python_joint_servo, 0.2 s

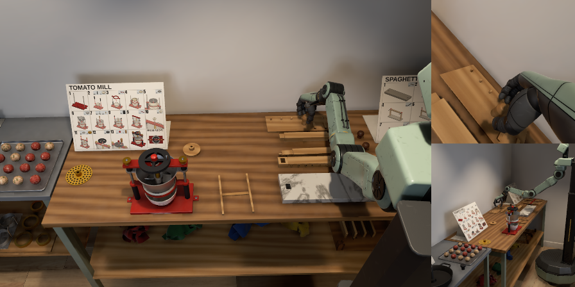R joints 0 45 56 13 -66 -22, 843 66 857, 0 0 -100, 94 35 0, 45, tips 20 24 149, 31 88 150, 8 88 150, -13 48 79. Torso joints 606. Base. Camera -423 374 1948, 70 7 -72, 8 -100 -2
arm.servo_j([-0.008, 0.782, 0.981, 0.226, -1.160, -0.381])
arm.gripper.move(0.045)
arm.move_thumb(0.020, 0.024, 0.149)
arm.move_index(0.031, 0.088, 0.150)
arm.move_middle(0.008, 0.088, 0.150)
arm.move_ring(-0.013, 0.048, 0.079)
torso.move(0.606)
base.move(0.000, 0.000, 0.000)

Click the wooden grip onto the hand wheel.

arm.servo_j([-0.008, 0.781, 0.984, 0.225, -1.161, -0.380])
arm.gripper.move(0.044)
arm.move_thumb(0.020, 0.026, 0.149)
arm.move_index(0.031, 0.087, 0.150)
arm.move_middle(0.008, 0.087, 0.150)
arm.move_ring(-0.013, 0.048, 0.080)
